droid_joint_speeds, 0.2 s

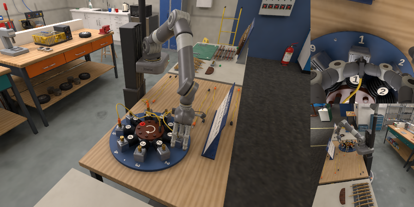R joints 45 52 -21 83 6 58 4, 382 -550 960, -1 0 -100, -5 -100 0, 7, tips 0 -17 158, 30 95 176, 0 13 160, -30 95 176. Torso joints 870. Base. Camera 435 -1296 1644, -22 80 -56, 97 26 0

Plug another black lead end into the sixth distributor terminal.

[0.04, 0.01, 0.04, 0.05, 0.06, -0.10, -0.05, 1.00, 0.000, 0.000, 0.000, 0.000, 0.000, 0.000, 0.000, 0.000, 0.000, 0.000, 0.000, 0.000, 0.000, 0.000, 0.000, 0.00]
